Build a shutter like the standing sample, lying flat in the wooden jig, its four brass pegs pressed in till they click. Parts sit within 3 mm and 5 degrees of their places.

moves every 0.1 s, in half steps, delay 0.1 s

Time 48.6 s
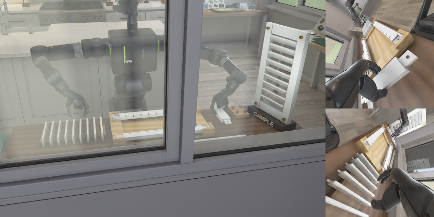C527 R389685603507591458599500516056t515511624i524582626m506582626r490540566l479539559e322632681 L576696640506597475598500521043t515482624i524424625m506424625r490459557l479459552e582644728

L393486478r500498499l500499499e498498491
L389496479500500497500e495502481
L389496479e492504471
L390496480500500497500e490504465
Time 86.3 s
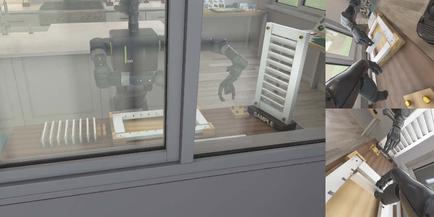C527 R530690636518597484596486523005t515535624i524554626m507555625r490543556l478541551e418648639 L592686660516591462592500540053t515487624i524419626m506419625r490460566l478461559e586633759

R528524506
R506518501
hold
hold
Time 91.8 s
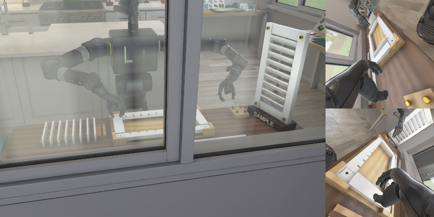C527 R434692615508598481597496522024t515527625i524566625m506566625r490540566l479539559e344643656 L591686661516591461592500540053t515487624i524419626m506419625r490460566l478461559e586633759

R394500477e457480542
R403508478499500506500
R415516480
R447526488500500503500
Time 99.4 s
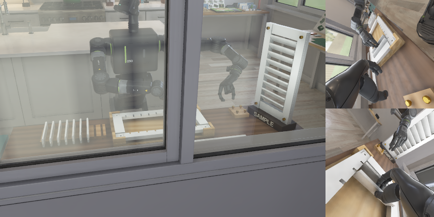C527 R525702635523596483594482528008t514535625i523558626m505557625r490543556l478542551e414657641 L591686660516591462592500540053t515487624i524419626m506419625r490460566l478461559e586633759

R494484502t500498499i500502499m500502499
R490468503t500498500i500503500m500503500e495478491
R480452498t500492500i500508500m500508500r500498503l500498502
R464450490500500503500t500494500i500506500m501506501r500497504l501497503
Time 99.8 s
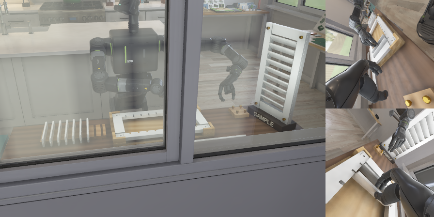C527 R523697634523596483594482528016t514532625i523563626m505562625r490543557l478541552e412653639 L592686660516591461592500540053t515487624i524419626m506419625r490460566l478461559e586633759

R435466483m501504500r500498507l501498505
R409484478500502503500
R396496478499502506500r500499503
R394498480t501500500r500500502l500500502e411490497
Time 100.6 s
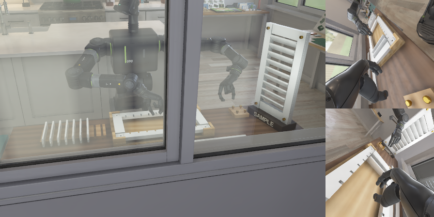C527 R484692626517597481596488526023t515528625i523566625m506566625r490540566l479539559e377648639 L591686660516591461592500540053t515487624i524419626m506419625r490460566l478461559e586633759

R393500478501502504500
R394498477499500506500
R394498477499500506500
R396496478501502504500
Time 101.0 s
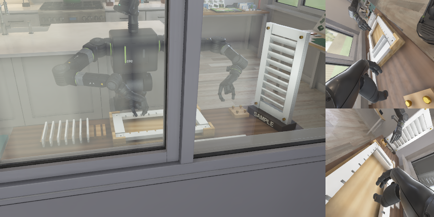C527 R464692621514597481596491526023t515528625i523566625m506566625r490540566l478539559e363647644 L591686660516591461592500540053t515487624i524419626m506419625r490460566l478461559e586633759

R394498477501502504500
R397498477499500506500e437480540
R396498475499500506500
R394498477499502506500
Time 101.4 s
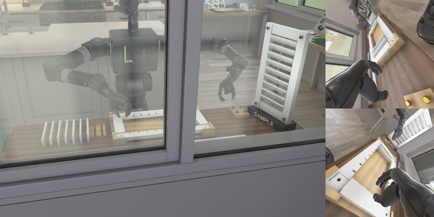C527 R439692616511597480597494525023t515528625i523566625m506566625r490540566l478539559e345643655 L591685661516591461592500540053t515487624i524419626m506419625r490460566l478461559e586633759

R394500477
R394498477501502504500
R394498477499502506500
R399500479499502506500
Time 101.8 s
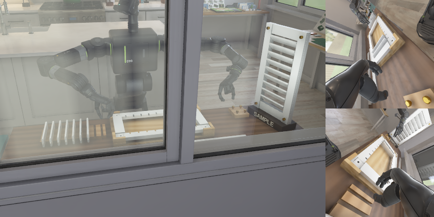C527 R417692611507598480597497524023t515528625i523566625m506566625r490540566l478539559e335641665 L591686661516591461592500540053t515487624i524419626m506419625r490460566l478461559e586633759

R406508478
R418516481501500504500
R450526489e492492509
R481530495e498498501
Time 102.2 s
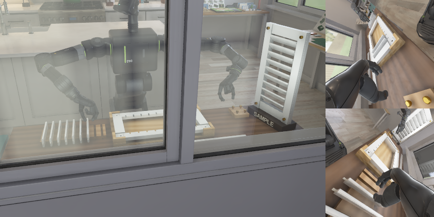C527 R400694608505598480597500523023t515528625i523566625m506566625r490540566l478539559e331639670 L591685661516591461592500540053t515487624i524419626m506419625r490460566l478461559e586633759

R497522500
R501508502
hold
hold
R498516501t500506500i500495500m500496500
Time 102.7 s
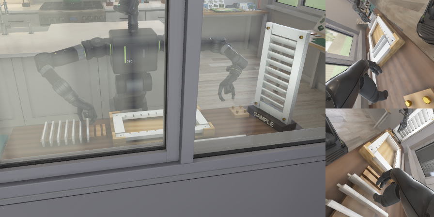C527 R399698608505598480597500523023t515528625i523566625m506566625r490540566l478539559e331639670 L591685661516591461592500540053t515487624i524419626m506419625r490460566l478461559e586633759

R498532501
R500534500t500506500i500495500m500495500
R500522500t500506500i500495500m500495500
R498510501t500506500i500495500m500495500
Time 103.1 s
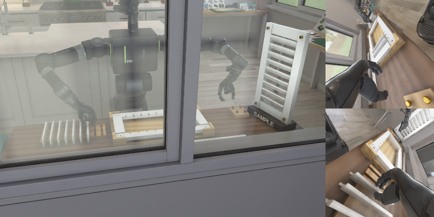C527 R400704608505598480597500523013t515533625i523561625m506561625r490540566l478539559e331641670 L591685661516591461592500540053t515487624i524419626m506419625r490460566l478461559e586633759

R498502501t500506500i500494500m500495500
Rt500504498i500498499m500499499
Rt501511496i499496498m500497498r500500498l501500499
Rt502518493i498493497m499494497r500500497l501501497
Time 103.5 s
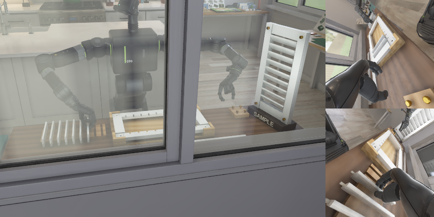C527 R399705608505598480597500523007t515536626i524557626m506558626r490540566l478539559e331641670 L591685661516591461592500540053t515487624i524419626m506419625r490460566l478461559e586633759

Rt502518493i498491497m499492496r500500497
R500496500r500500497l501500497
R500490500r500500497l500500498
R500476500r500500497l500500498
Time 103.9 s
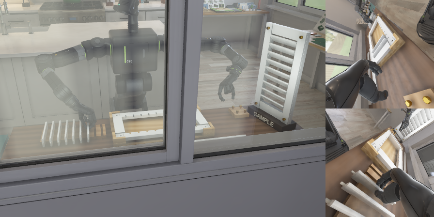C527 R399705608505598480597500523005t515538624i523558626m506558625r490540563l479540556e331641670 L591686661516591461592500540053t515487624i524419626m506419625r490460566l478461559e586633759

R500462500r500500497l500500498
R504444502
R517434505r500501497l500501498
R550446511500500497500
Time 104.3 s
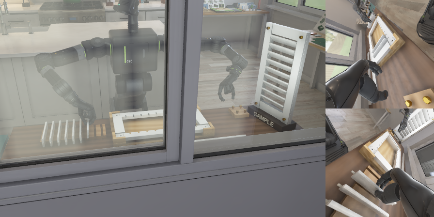C527 R400696608505598480597500523005t515538624i523558626m506558625r490540559l479540553e331639670 L591685661516591461592500540053t515487624i524419626m506419625r490460566l478461559e586633759

R583468518
R603486523502500496500e530506464
R606494523m500492497r499501499l500501499e536506459
R603498523501500494500
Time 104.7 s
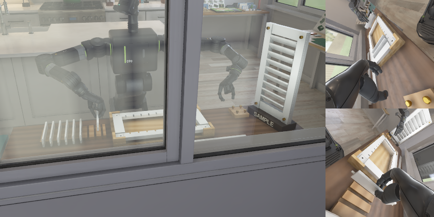C527 R418690612507598481597498523005t515538624i523558626m506558625r490541557l478541552e337640662 L591685661516591461592500540053t515487624i524419626m506419625r490460566l478461559e586633759

R604500525
R602498526501500494500r500502499
R604498525
R604498525501500494500e562508456
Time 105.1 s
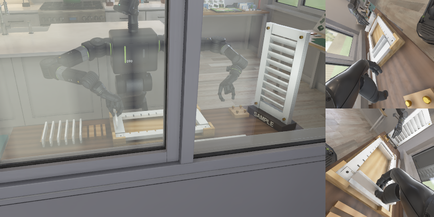C527 R441690616510598481597495523005t515538624i523558626m506558625r490543556l478542551e348644653 L591686660516591462592500540053t515487624i524419626m506419625r490460566l478461559e586633759

R604498525501500494500
R601498524
R601500524501500494500
R604498525
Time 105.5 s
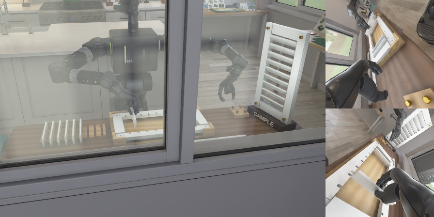C527 R461690621512598482597493523005t515538624i523558626m506558625r490543556l478542551e359645646 L591686660516591462592500540053t515487624i524419626m506419625r490460566l478461559e586633759

R602498526501500494500e583506470
R601498524501500494500e587502474
R603498523501500494500
R602498526499500496500
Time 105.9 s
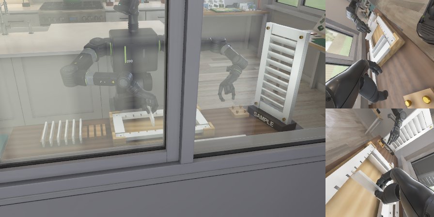C527 R484690625515597483597489523005t515538624i523558626m506558625r490543556l478542551e377647639 L591686660516591462592500540053t515487624i524419626m506419625r490460566l478461559e586633759

R602498526499500496500
R597498522501500494500
R586502521501500494500
R557514516e555506505
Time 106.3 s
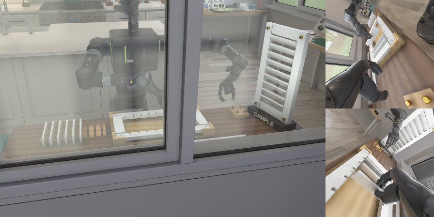C527 R506690630518597484596486523005t515538624i523558626m506558625r490543556l478542551e397649637 L592686660516591462592500540053t515487624i524419626m506419625r490460566l478461559e586633759

R526522507
R506516501
hold
R497498502499500498500
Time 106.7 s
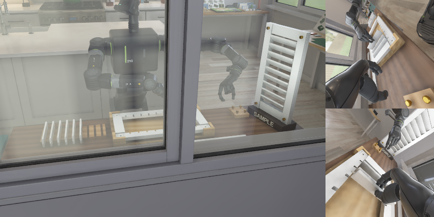C527 R515694632519597484596485523005t515538624i523558626m506558625r490543556l478542551e405650638 L591686660516591462592500540053t515487624i524419626m506419625r490460566l478461559e586633759

hold
hold
R497496500
hold
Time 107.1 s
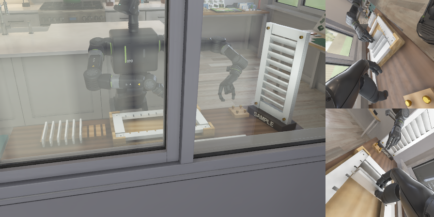C527 R515694632519597483596485523005t515538624i523558626m506558625r490543556l478542551e405651638 L592686660516591462592500540053t515487624i524419626m506419625r490460566l478461559e586633759

R494496499501500494500
R492498499505498483500
R490506500506498482500
R490516500503498490500
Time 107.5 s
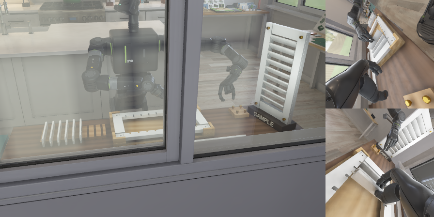C527 R514695632527595486594476523005t515538624i523558626m506558625r490543556l478542551e401654638 L591686660516591462592500540053t515487624i524419626m506419625r490460566l478461559e586633759

R494520502t502516494i499490496m499492496
R494524499
R494524499
R496518501
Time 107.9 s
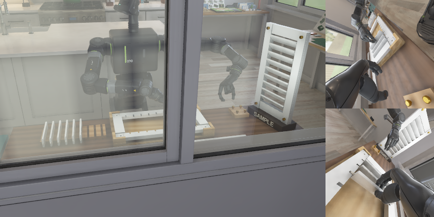C527 R513699632529595486594475524005t515537624i524557625m506558625r490543556l478542551e400657639 L592686660516591461592500540053t515487624i524419626m506419625r490460566l478461559e586633759

R501510502
R508504504
R509502505
R505504503
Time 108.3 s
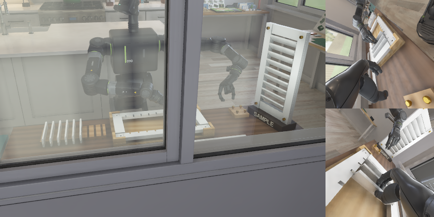C527 R514702632529595486594475524005t515537624i524557625m506557625r490543556l478542551e401658640 L591686660516591461592500540053t515487624i524419626m506419625r490460566l478461559e586633759

R501504502
R497504502
R496502501
R496502501
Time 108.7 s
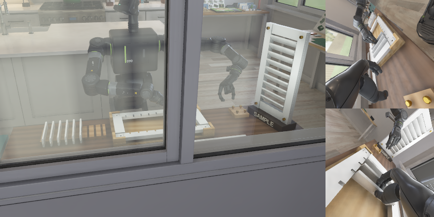C527 R515703632529595486594475524005t515537624i524557625m506557624r490543556l478542551e401659640 L591686660516591461592500540053t515487624i524419626m506419625r490460566l478461559e586633759

hold
hold
R497500502t501513496i498494498m500495498
Rt500504499i499498499m500498499
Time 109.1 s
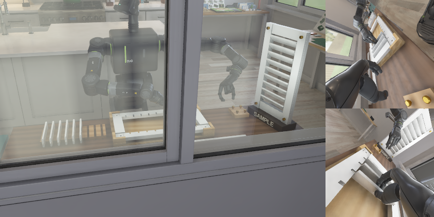C527 R515703632529595486594475524005t515537624i524557625m506557625r490543556l478542551e401659640 L591686660516591462592500540053t515487624i524419626m506419625r490460566l478461559e586633759

R498498501t500499500i500501500m500501500
R497496502t500499500m500501500
R492484503t500498500i501502500m500502500
R488470504t500498500i500502500m500502500
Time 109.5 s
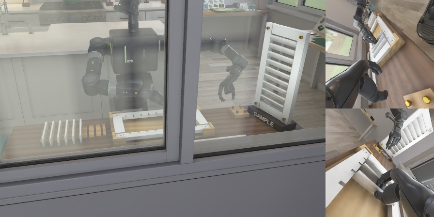C527 R514702632528595486594475524009t515534625i524559625m506559625r490543556l478542551e401659640 L592686660516591462592500540053t515487624i524419626m506419625r490460566l478461559e586633759

R480454498500500500500t500494500i500505500m500506500r500499501l500499501
R468450489i500506500r500499502
R439464482500500503500i500505500m500504500r500498506l501498505e451472490
R411486481499500506500r500499504l501499504
